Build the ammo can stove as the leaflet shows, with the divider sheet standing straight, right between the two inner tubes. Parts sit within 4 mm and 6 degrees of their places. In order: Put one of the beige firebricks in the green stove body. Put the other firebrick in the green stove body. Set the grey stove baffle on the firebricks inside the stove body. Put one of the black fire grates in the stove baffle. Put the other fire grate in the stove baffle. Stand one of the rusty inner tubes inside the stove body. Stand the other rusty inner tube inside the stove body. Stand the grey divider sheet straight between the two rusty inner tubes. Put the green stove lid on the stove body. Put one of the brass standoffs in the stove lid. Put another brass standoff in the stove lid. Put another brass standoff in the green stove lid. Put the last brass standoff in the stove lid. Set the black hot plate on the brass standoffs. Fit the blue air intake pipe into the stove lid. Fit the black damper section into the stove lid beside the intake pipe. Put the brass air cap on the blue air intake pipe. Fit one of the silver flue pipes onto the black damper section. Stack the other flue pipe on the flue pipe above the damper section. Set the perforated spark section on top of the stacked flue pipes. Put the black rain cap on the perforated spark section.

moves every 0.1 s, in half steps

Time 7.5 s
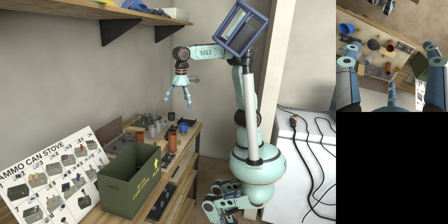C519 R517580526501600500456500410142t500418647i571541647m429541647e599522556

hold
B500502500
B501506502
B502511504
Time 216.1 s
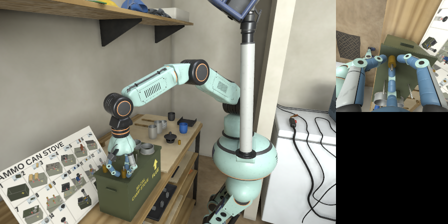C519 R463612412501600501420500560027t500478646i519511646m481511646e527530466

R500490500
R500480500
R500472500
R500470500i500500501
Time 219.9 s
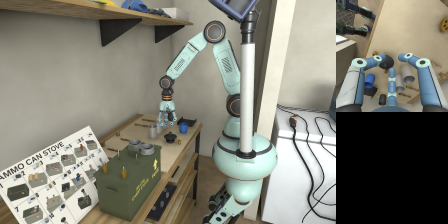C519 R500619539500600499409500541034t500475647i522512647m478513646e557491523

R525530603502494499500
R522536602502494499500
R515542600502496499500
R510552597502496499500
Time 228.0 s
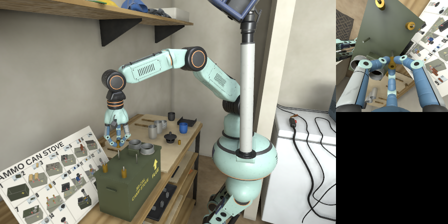C519 R452598439500600501406500535012t500487646i512506646m487507646e526519482

R498508501
R498508501
R498510501
R500510500
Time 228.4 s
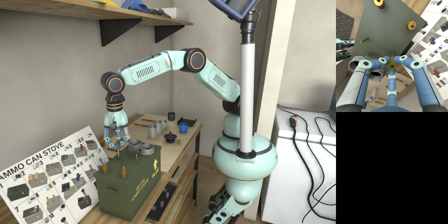C519 R451600440501600501406500535012t500487646i512506646m487507646e525520482

R500510500
R500510500
R500510500
R500510500
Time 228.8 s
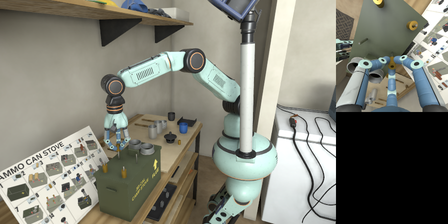C519 R452602440501600501406500535012t500487646i512506646m487507646e525521482

R500510500
R500510500
R500510500
R500510500
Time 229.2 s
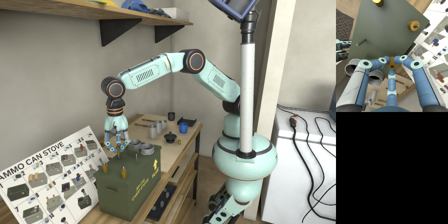C519 R452604439501600501406500535012t500487646i512506646m487507646e525521481

R500510500
R500510500
R500510500i487495493m513491492
R500510500
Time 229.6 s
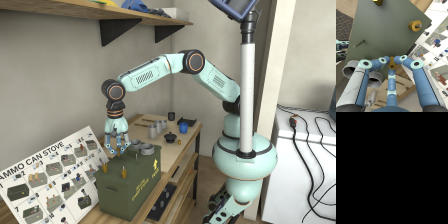C519 R451607439501600501406500535012t500487646i511506646m486507646e524522481

R500510500
R500510500
R500510500
R500510500
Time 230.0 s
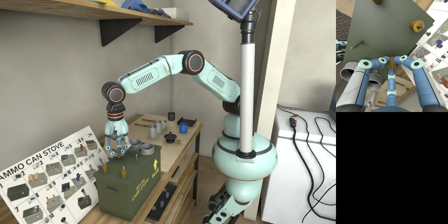C519 R452609439501600501406500535012t500487646i511507646m486507646e524522481

R500510500
R500510500
R500510500
R500510500
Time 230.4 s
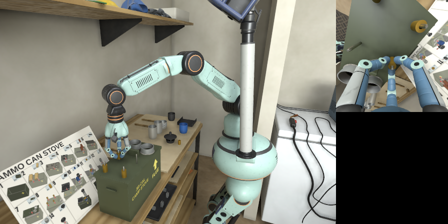C519 R452611439501600501407500535012t500487646i511507646m486507646e523523481

R500510500
R500510500
R500508500i488494493m513493492
R500500500
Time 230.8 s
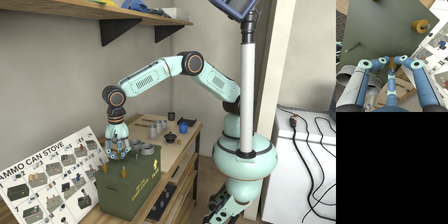C519 R452612439500600501407500535011t500487646i511507646m486507646e523523481

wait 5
Rt500507497i491495496m510494495
Rt500502499i497498499m504498499
Rt500499500i501501500m499501500
Rt500497500i502502500m497502500
Rt500495500i504503500m496502500
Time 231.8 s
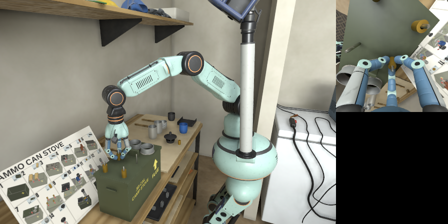C519 R452612439501600501407500535015t500485646i513507646m485508646e523523481

Rt500493500i506504500m494503500
Rm497502500
Rm499501500
R500498500
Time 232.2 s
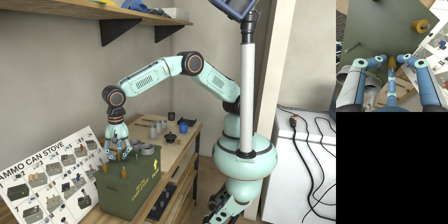C519 R452612439501600501407500535027t500479646i518511646m480511646e523523481

R500490500
R500482500
R502474499
R502468499
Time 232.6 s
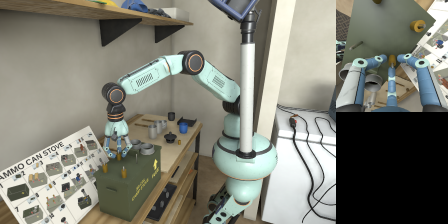C519 R452609439501600501406500535028t500478646i519511646m481511646e524522481

R500470500
R498476501
R500488500
R500496500
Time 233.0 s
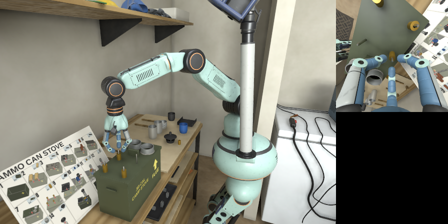C519 R452604439501600501406500535028t500478646i519511646m481511646e525521481

hold
hold
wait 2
R507482504t500497500i503501500m497502500
R516464512
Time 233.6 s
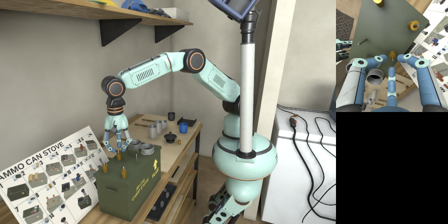C519 R452602440501600501406500535029t500478646i519511646m480511646e525520482

R531452528500502500500
R545452547
R556468567501504498500
R558494581503506497500
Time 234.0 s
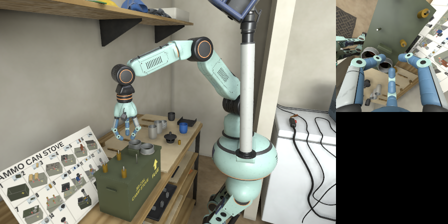C519 R461593449501600501407500537034t500475646i522512646m478512646e534508489

R556516588503506497500
R553528586501506498500
R548538584501506498500
R548544582504506499500
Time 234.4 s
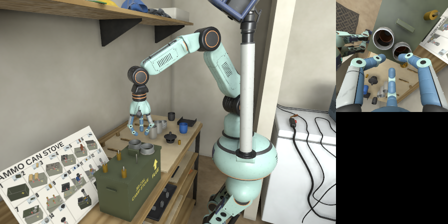C519 R473599468502600502409501541034t500475646i522512646m478512646e544499500

R548548584504506499500
R546546582503506497500
R546546582503506497500
R546548582502506499500
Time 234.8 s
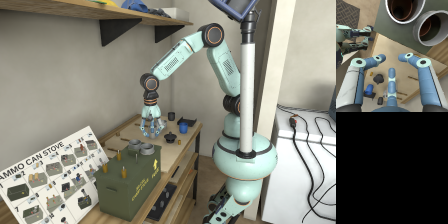C519 R484609487503600504411501546034t500475646i522512646m478512646e549495507

R546548582502506499500
R546548582504506499500
R545548580504506499500
R546548582504504499500
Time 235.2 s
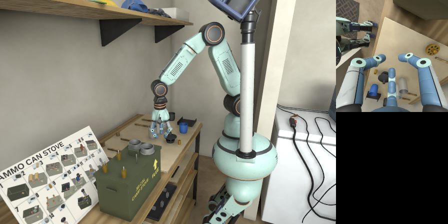C519 R494620505504600505413501550034t500475646i522512646m478512646e551494512

R546548584504506499500
R546548582502506499500
R546548582502506499500
R546546582504506499500
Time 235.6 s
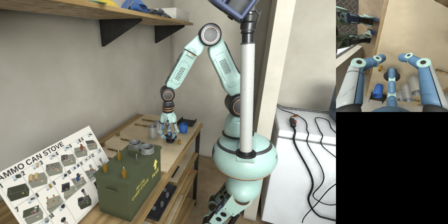C519 R504630523504600506415501553034t500475646i522512646m478512646e549495519

R548548584504506499500
R545546580504506499500
R541544575
R537538568504504499500
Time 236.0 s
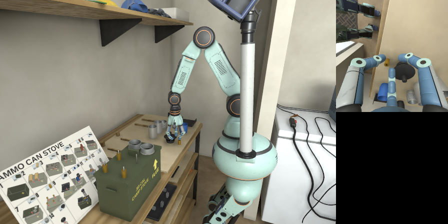C519 R514640540506600507418501557034t500475646i522512646m478512646e545498527

R529530554504504499500
R519520536
R509510516
hold
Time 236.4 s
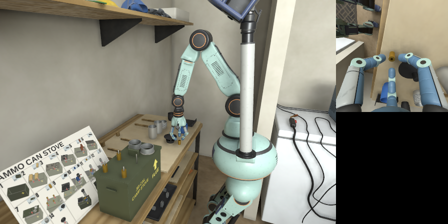C519 R519645549506599508419500558034t500475646i522512646m478512646e542501533

R500498500
hold
hold
hold
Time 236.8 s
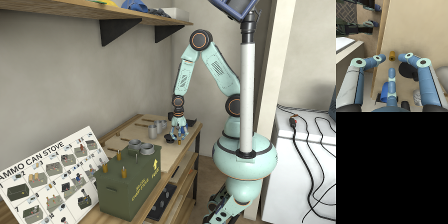C519 R519645549506599508419500558034t500475646i522512646m478512646e543500533

R500518506
R501534510
R500536508
R501530502
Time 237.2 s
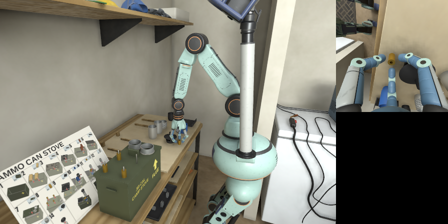C519 R519651550506599508419500558034t500475646i522512646m478512646e538504535

R502518499
hold
R500500500
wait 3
Rt500504500i496498500m503498500
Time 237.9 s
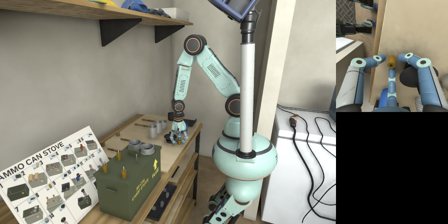C519 R519653550506599508419500558034t500475646i522512646m478512646e536506536

hold
Ri496498500m503498500
Rt500504500i496498500m504498500
Ri496498500
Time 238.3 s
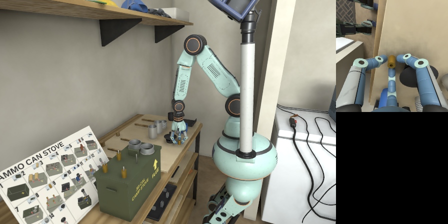C519 R519653550506599508419500558025t500480646i518510647m481510646e536506536

Rt500504500i496498500m504498500
Rt500504500i496498500m504498500
Ri496498500
Rt500504500i496497500m504498500
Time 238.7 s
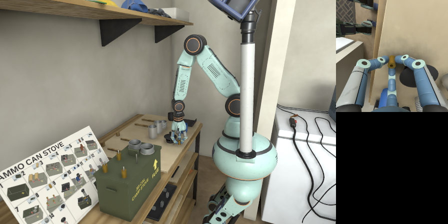C519 R519653550506599508419500558016t500484646i514508647m486508646e536506536

Rt500499500i500500499m504498500
Rt500501500i498498499m501500500
Rt500505498i493496496m505497497
Rt500509496i489493494m508495495
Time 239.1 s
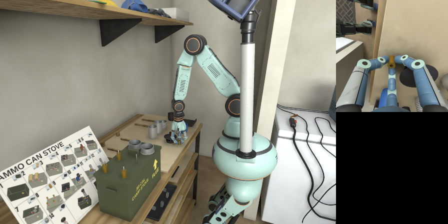C519 R519653550506599508419500558014t500485647i513507647m487508647e536506536

hold
Ri491494495
Rt500507497
hold
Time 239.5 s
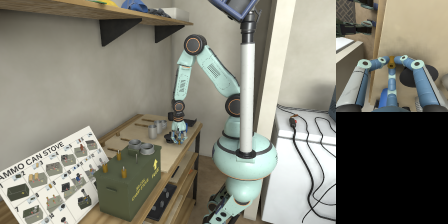C519 R519653550506599508419500558012t500485646i512507646m487507646e536506536

hold
R504480499
R504458493500502500500
R497444470500504500500
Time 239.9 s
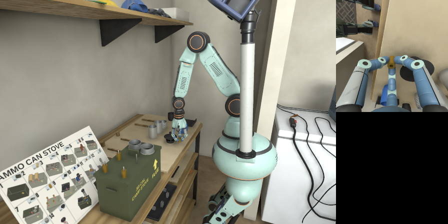C519 R519647549506599508419500559012t500485646i512507646m488507646e540503534

R487440441500508500500
R477444423500510500500t500508496i490493495m509494495
R470448413498510499500t500509495i489493494m510493494
R467450410498512499500t500510495i487492493m511493493
